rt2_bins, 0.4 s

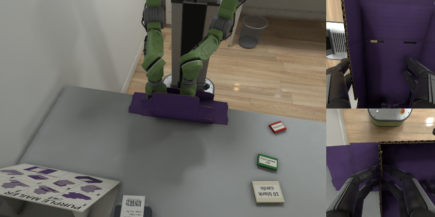R 539 -92 824, 0 0 -100, -4 100 0, 0, tips 18 -4 146, 18 9 145, -18 5 146, -18 -8 146. L 502 45 815, 3 -1 -100, 100 5 3, 106, tips 18 61 147, 18 -61 146, -18 -61 147, -18 62 147. Base. Camera 1117 86 1643, -55 -14 -82, -20 98 -3

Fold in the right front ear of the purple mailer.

0 127 128 120 128 128 128 255 128 128 128 128 128 128 128 128 128 128 128 128 128 128 128 128 128 128 42 128 128 128 128 128 128 128 128 128 128 127 127 128 128 128
